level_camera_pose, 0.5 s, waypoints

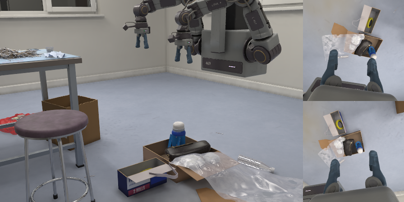R -53 126 1604, 0 100 0, -55 0 84, 72. L 137 170 1341, 0 100 0, -55 0 84, 72. Base. Camera 828, -1 26 97, 100 2 0
R487531651500600500445500584072 L534542585500600500445500584072 B500500500

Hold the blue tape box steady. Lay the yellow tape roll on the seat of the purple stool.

B535505409
